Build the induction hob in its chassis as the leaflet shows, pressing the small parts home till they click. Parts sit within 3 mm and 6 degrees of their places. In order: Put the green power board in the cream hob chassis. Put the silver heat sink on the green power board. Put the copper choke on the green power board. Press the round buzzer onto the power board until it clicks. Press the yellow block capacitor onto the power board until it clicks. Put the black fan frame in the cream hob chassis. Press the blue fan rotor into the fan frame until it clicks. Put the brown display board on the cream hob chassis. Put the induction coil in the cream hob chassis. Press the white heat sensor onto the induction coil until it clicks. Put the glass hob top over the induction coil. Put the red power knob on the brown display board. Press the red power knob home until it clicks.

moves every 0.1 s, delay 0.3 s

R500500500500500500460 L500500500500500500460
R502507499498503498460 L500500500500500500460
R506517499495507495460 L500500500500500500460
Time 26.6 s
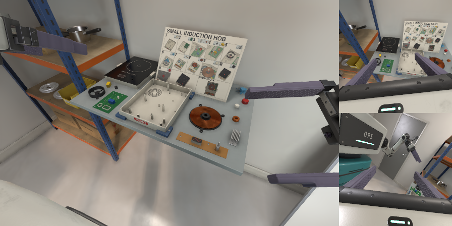C545 R538546286400507501498467595128e607590228 L435538344523550584597489479128e377563268 E522544

R510524498493510493500
R512529497492512491500 L500500500500500500460
R513532496491513490465 L500500500500500500460
R513533496490513490500 L500500500500500500460
R513533496490512490500 L500500500500500500460
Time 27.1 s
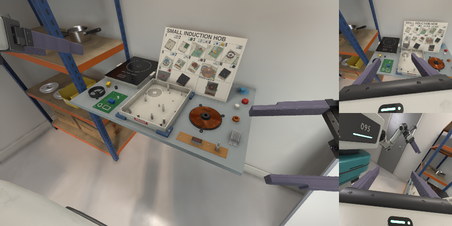C545 R541554286402516512507475597096e610590221 L435538344523550584597489479094e377563268 E522544

R514532496491512490500 L500500500500500500460
R514532496491513490500 L500500500500500500475
R514532496491513490500
R514532496491513490500
R515533495491513490500e503491476
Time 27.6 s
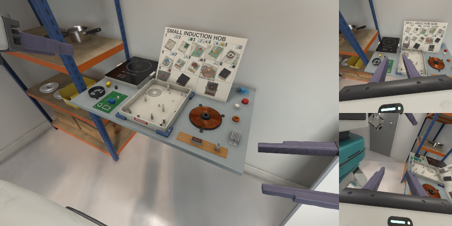C545 R549572283413538530528489595072e617587202 L435538344523550584597489479048e377563268 E522544

R515533495491513490500
R515532495490513490500
R514529495491512491500
R512525495493510493500
R508516497495507495500
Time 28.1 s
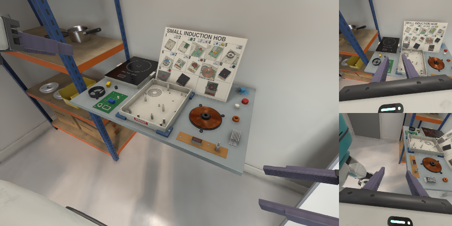C545 R557590281431559542551498586072e619582187 L435538344523550584597489479044e377563268 E522544

R503506499
hold
hold
hold
L500499501
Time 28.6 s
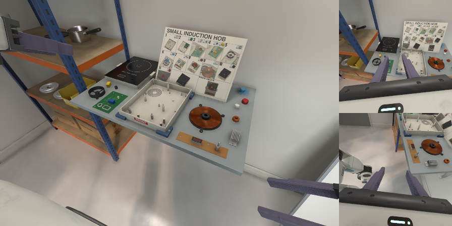C545 R562600279443569544562500579072e621578182 L435538344523550584597489479044e377563268 E522544

L501498503501499499500
L502497505501498498500
L502496507501497497500
L503494510502497496500e501497506
L504492513503497496500e502498508
L505489514504496495500e501495508
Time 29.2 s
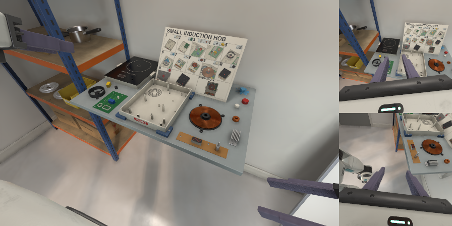C545 R561599279443569544562500579072e621578182 L435537346522548585597488481044e376562269 E522544

L505488516505495494500e501493508
L505487518506494494500e501491508
L506485519506494493500e501490509
L507483519507495492500e501489508
L507482520508495492500e502488509
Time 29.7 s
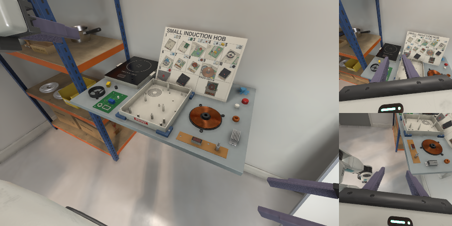C545 R561599279443569544562500579072e621578182 L438531354520540589597479488044e377559273 E522544

L507481520509494493500e500489509
L507480520510494492500e500488508
L507479519510495492500e500486507
L506478518511496493500e500484505
L506478517512497493500e499485503
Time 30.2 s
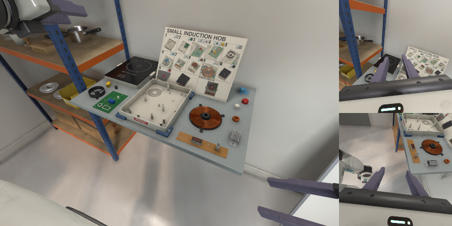C545 R561599279443569544562500579072e621578182 L442522365514524596594467495044e377552278 E522544

L506478515513498493500e500484502
L506479514513499494500e499485501
L505481512512500495500
L504483510512501495500e497484495
L504486509512503496500e498486497
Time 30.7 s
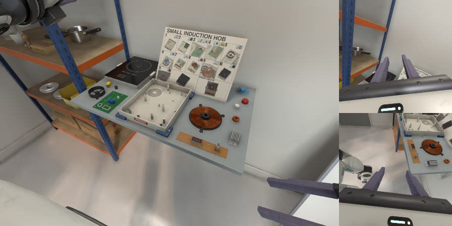C545 R561600279443569544562500579072e621578182 L445510375509501600589455492044e377542280 E522544

L503490508510504497500e497486494
L503491506510505499500e496485491
L506492504510508501500e497486490
L513499503509512505500e496490489
L520509502507515508500e497494491
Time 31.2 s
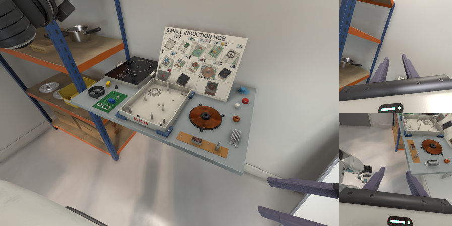C545 R561599279443569544562500579072e621578182 L447501380512478597585452478044e375533278 E522544

L523520500504516511500e497497492
L522533499500516515500e498497492
L518544499496515517500e497497491
L512555499492513518500e497501492
L504563499489510518500e497501492
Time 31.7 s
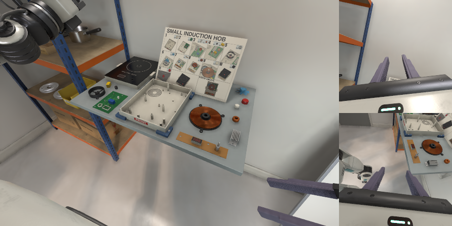C545 R561600279443569544562500579072e621578182 L456506381540470587581468451044e374529273 E522544

L495569499487507518500e497500492
L486572498485505518500e498501492
L478572496484502518500e497499492
L471571495484500518500e497500491
L466567494484498516500e498500493
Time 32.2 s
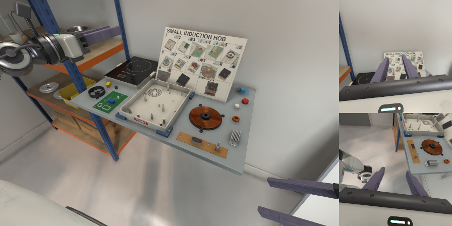C545 R561600279443569544562500579072e621578182 L458540381562504579578484440044e372529268 E522544

L464561492485497515500e499502495
L462556491486496514500e498503494
L463548490487495513500e499502496
L465541490488495512500e499500496
L468535491490495510500e499502497
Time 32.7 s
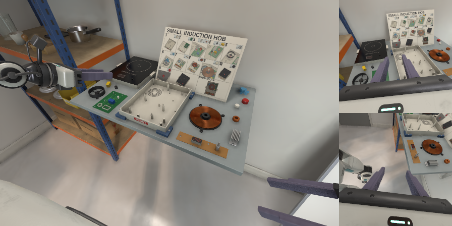C545 R561599279443569544562500579072e621578182 L441577377552545573583492445044e371529264 E522544

L473528492492495508500e499502497
L478520493494496506500e499502497
L485515494496498505500
L491507497498499503500
L496503499
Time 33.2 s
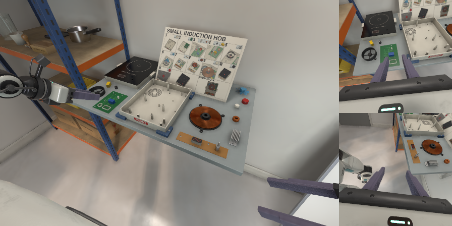C545 R561599279443569544562500579072e621578182 L424597372535566566589498454044e370530262 E522544

hold
L501500500
hold
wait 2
B503500500
B513500500
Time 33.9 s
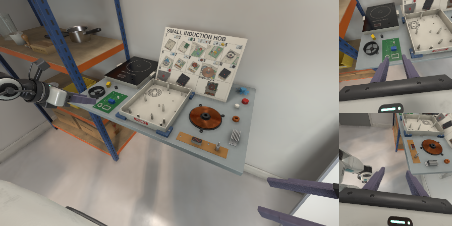C545 R561599279443569544562500579072e621578182 L420600371532569565590500455044e370530261 E522544

B529500500
B542500500
B548500500
B546500500
R500500499 B536500500
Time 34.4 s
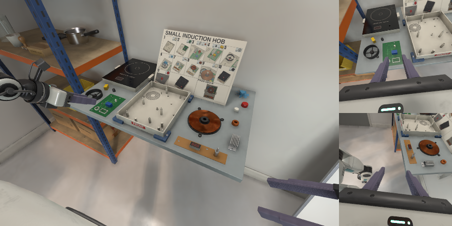C545 R562599280443569545562500579072e620578180 L420600371532569565589500455044e369531259 E522544

B521500500
hold
hold
hold
hold
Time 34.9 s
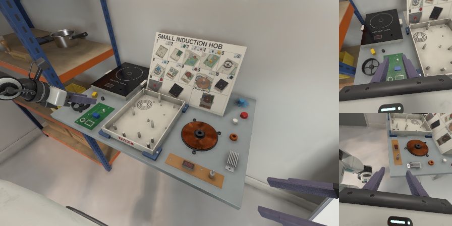C545 R561600279443569544561500579072e620578181 L420600370532570564589500455044e370530260 E522544

hold
hold
L500512500
L501524501
L501529502
